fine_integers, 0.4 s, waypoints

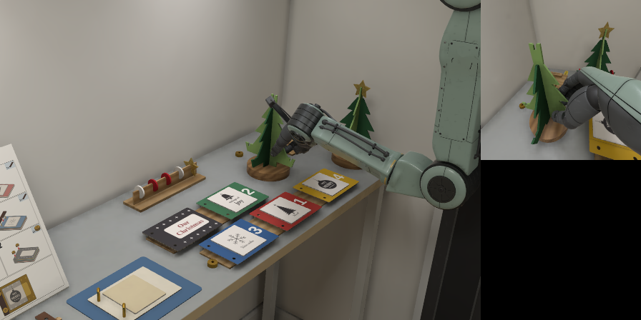R 193 -459 80, 23 -57 -79, -89 -46 6, 24, tips 19 34 148, 31 77 150, 8 77 150, -13 49 76. Camera 979 1017 862, -37 -82 -44, -92 39 5
19251,-45900,8006,22799,-13579,7268,2440,1940,3364,14820,3107,7705,14965,826,7723,14974,-1339,4863,7550

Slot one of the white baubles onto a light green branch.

18945,-45108,9206,22799,-13575,7271,2389,1910,3404,14836,3105,7811,14969,825,7703,14975,-1339,4807,7929
